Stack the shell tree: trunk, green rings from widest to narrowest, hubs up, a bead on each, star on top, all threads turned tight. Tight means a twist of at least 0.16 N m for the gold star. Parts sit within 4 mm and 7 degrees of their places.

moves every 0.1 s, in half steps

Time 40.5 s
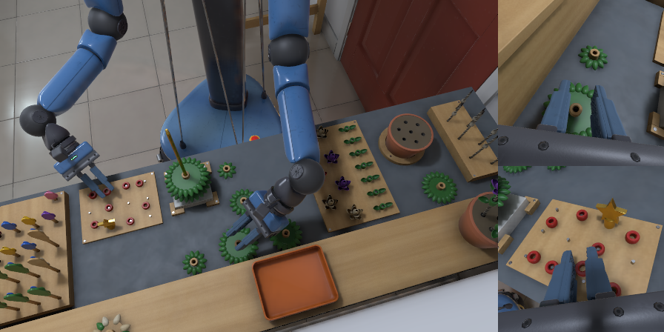C563 R403712342557560445431500428017e401673448 L484709308432560457447500585029e518666413

R528426508
R541418510
R550416512
R552418513
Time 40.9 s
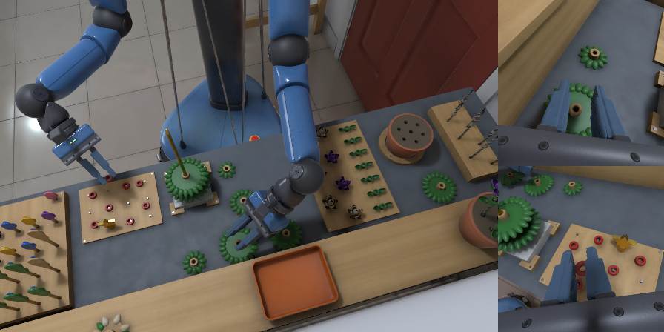C563 R410697344557560444430500428017e403674451 L484709308432560457447500585029e518666413

R554420513
R554422511
R555422510
R555422510499502498500
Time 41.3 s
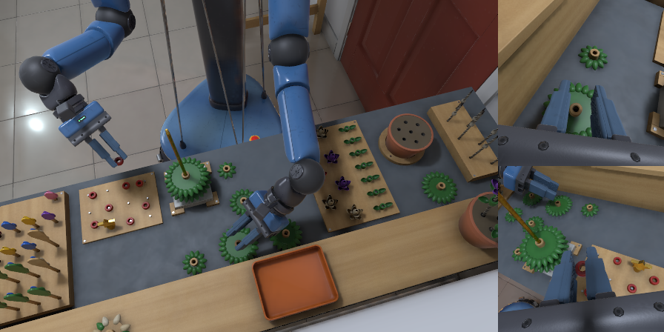C563 R423677347557560445431500428017e405674451 L484709308432560457447500585029e518666413

R555420510
R555420508500500500500
R556422506
R558424505
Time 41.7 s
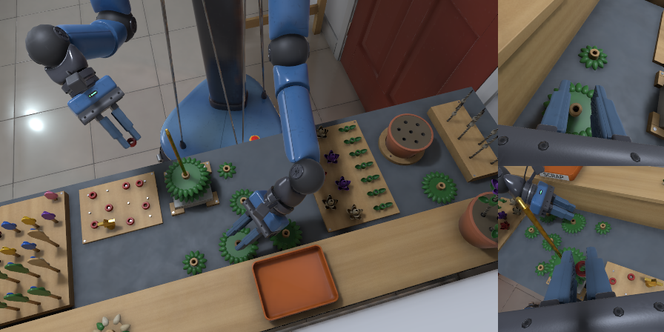C563 R436659349557560444430500429017e407672445 L484708308432560457447500585029e518666413

R560426505
R561428502
R562442498
R556458491500502500500
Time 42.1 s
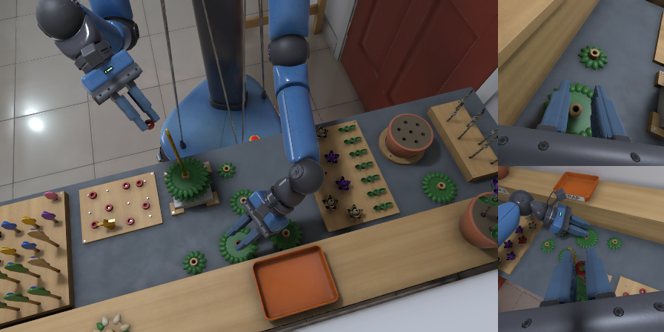C563 R449644349557560444430500429017e411669434 L484709308432560457447500585029e518666413

R542478487
R528496487
R512502492
hold
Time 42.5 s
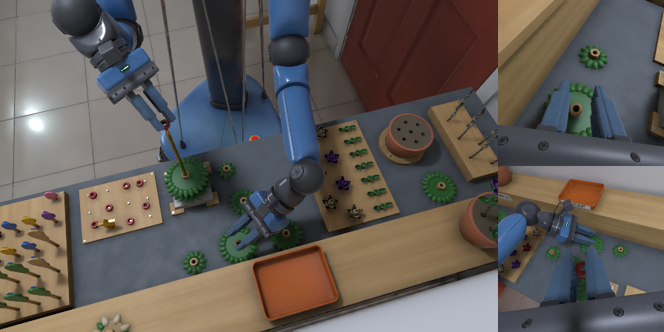C563 R456642346556560443429500429017e414667430 L484709308432560457447500585029e518666413

hold
hold
R500506500 L500514500
R500512500 L500530500
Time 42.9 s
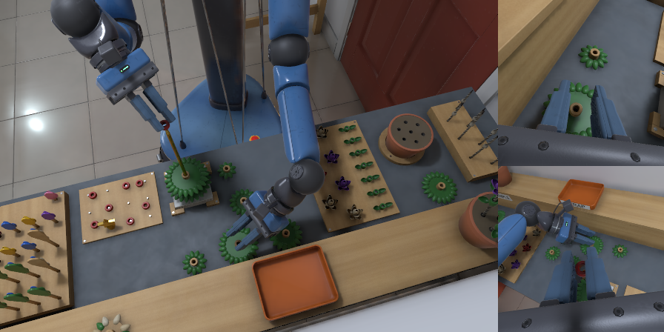C563 R456642346556560443429500429017e414668431 L484710308432560457447500585029e518666413

R500514500 L500534500
R500516500 L501530502
R500520500 L501522502
R500526500 L500514500500500500472
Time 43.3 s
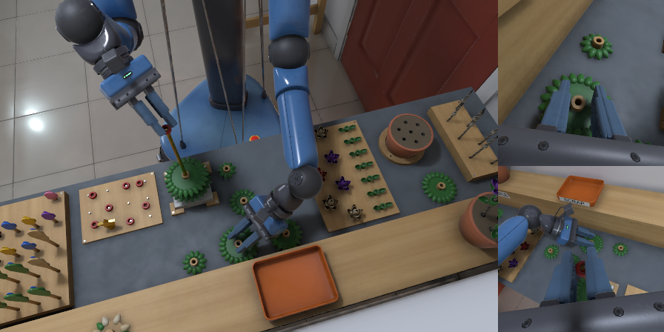C563 R456646346556560443429500429017e414669434 L484717308432560457447500585029e518666412

R500536500 L500506500
R498548501
R498564501
R500574500
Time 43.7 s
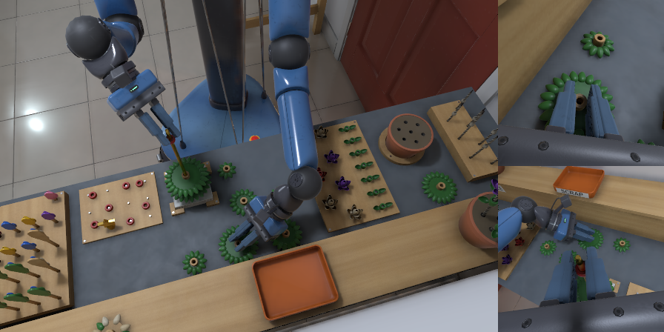C563 R456655346556560443429500429017e413671441 L484718308432560457447500585018e518665411

R500580500
R498580501
R498580501
R500580500
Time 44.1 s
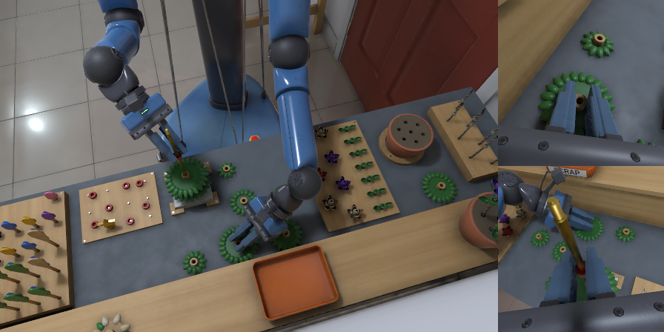C563 R456675346556560444429500429017e411674450 L484717308432560457447500585018e518665411

R500580500
R500576500
R500562500
R499546502
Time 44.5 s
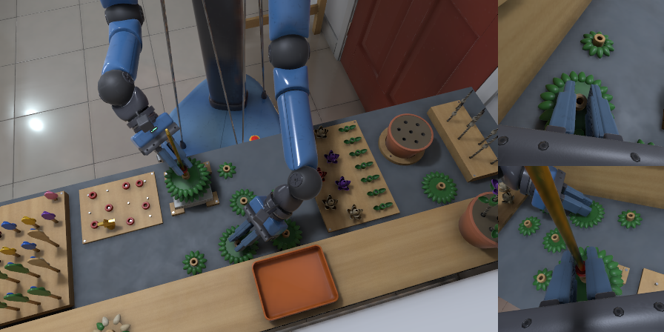C563 R456692346556560443429500429017e410674456 L484717308432560457447500585018e518665411

R498528501
R500514500500500500511
R500506500
hold
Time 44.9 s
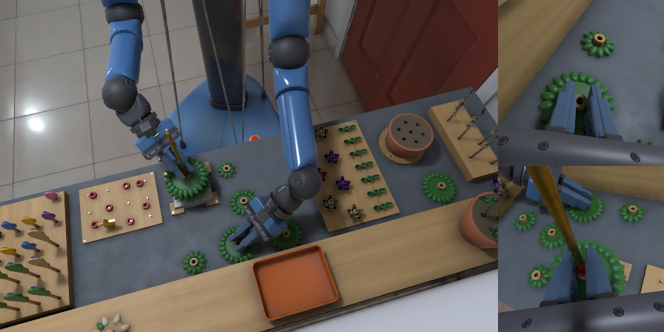C563 R456696346556560443429500429017e410675457 L484717308432560457447500585018e518665411

hold
hold
hold
hold
hold
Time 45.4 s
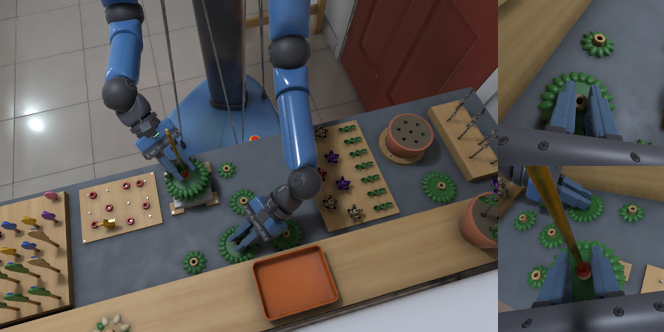C563 R456696346556560443429500429028e410675457 L484717308432560457447500585018e518665411

R489496512 L500488500
R476492524 L498472501
R462492533500498500500 L497452505
R448492535 L493432511
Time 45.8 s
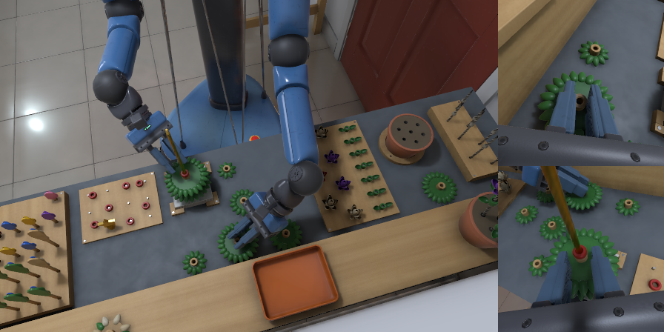C563 R451695350557560444430500429028e409675461 L483712309432560457446500584018e518666413

R432500523500494500500 L488416516
R422512505500490500500 L484406522500500500500
R417520490500490500500 L480404525
R418522483500490500500 L480402525500498500500
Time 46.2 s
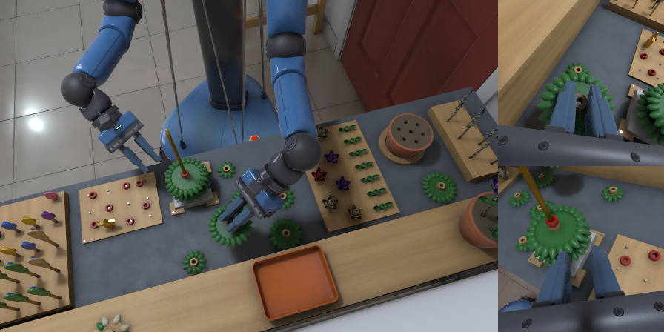C563 R432697352561560448435500424028e408675462 L480689314433560457446500584018e517668417

R419524481500490500500 L479404527
R421526482500490500500 L476404530
R433530487501492502500 L476404532
R448534489501494502500 L475406535
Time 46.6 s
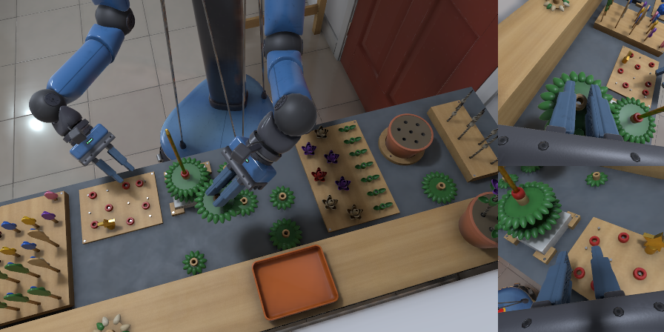C563 R416704349564560452440500420028e404674453 L475667321434560456445500584018e515668418

R469532493500496500500 L473408535501500502500
R489526497 L472410538
R498514501501500502500 L468412545500500500500
R501504502 L464418553
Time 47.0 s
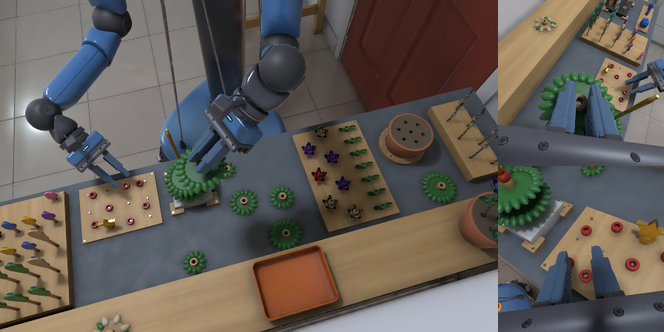C563 R413708348565560453441500419028e402674451 L468648331434560456445500583018e512667415

L459432563500502500500
L452446569
L446470563500504500500
L446492550
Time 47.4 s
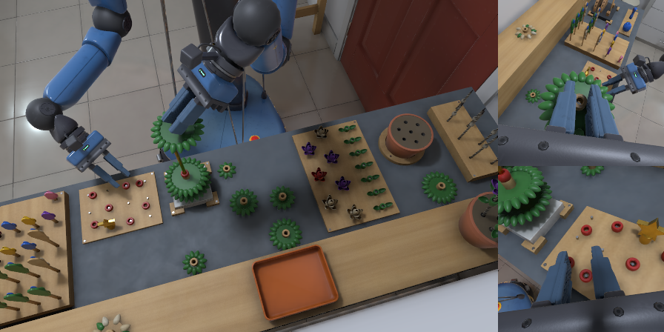C563 R413708348565560453441500419028e403674451 L457638345433561457446500584018e508667415

L458506526
L472512504
L487510498
hold
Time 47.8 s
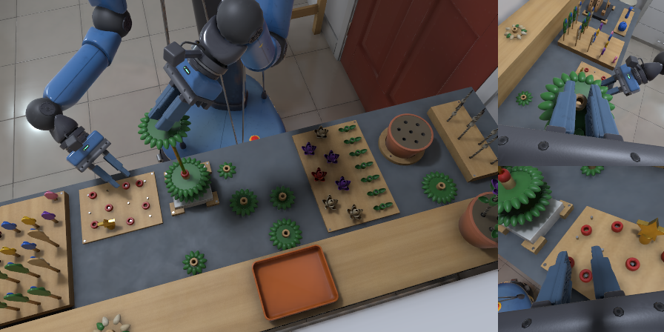C563 R413708348565560453441500419028e403674451 L452640346433561457446500584018e505668418

hold
hold
R500514500 L500506500
R500528500 L500512500
R500532500 L500516500
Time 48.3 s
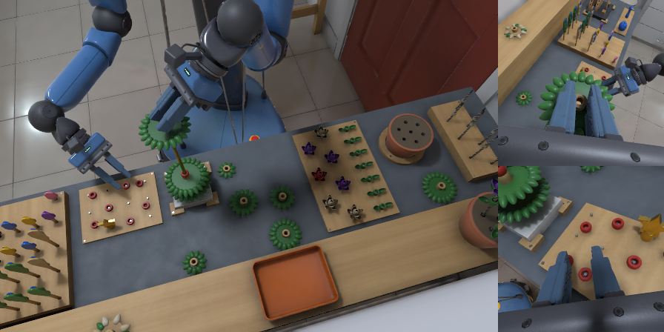C563 R413712348565560453441500419028e403674451 L452641346433560457446500584018e505668419

R500532500 L502520499
R500524500 L501524502
R500514500500500500472 L501530502
R500506500 L500542500
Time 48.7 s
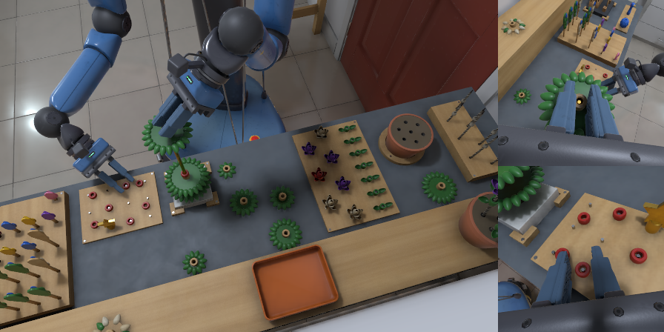C563 R413717348565560453441500419028e402673450 L452647346433560457446500584016e507670424

L500554500
L500572500
L500588500
L500592500
